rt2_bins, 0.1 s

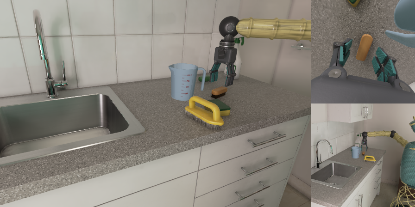R 780 -236 991, -1 1 -100, 96 28 0, 68. Camera 81 448 1271, 82 -41 -40, -44 -90 3

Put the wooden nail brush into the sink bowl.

0 129 128 128 128 128 130 101
